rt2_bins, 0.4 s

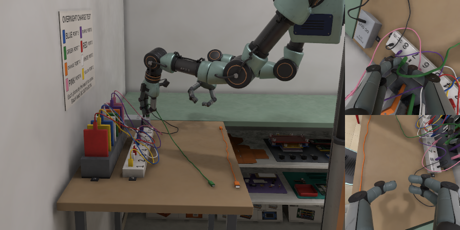R 494 -107 988, 10 64 -76, 87 32 38, 22, tips 0 -20 130, 12 19 131, -12 19 130. L 638 125 996, 29 -23 -93, -78 50 -37, 0, tips 0 7 144, 12 -9 147, -12 4 143. Base. Camera -14 1447 1398, 36 -89 -27, -92 -38 1

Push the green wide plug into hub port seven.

0 103 119 134 112 90 169 211 128 128 128 128 128 128 128 128 128 143 143 104 151 127 140 254 128 128 128 128 128 128 128 128 128 128 128 128
